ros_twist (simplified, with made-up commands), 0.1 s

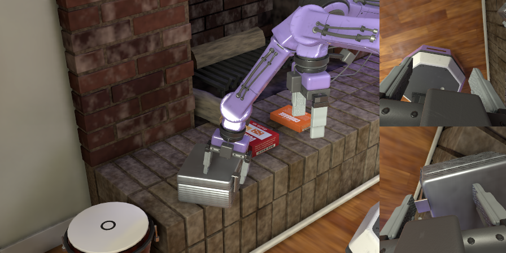R 545 -279 94, 15 -8 -99, 86 -48 17, 94. L 423 -17 371, 0 0 -100, 0 -100 0, 94. Camera 850 971 933, -15 -87 -47, -98 20 -5

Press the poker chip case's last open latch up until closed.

right_twist: {linear: {x: -0.002, y: -0.001, z: -0.007}, angular: {x: 0.00, y: 0.00, z: 0.00}}
right_gripper: {position: 0.094}
left_twist: {linear: {x: 0.000, y: 0.000, z: 0.000}, angular: {x: 0.00, y: 0.00, z: 0.00}}
left_gripper: {position: 0.094}
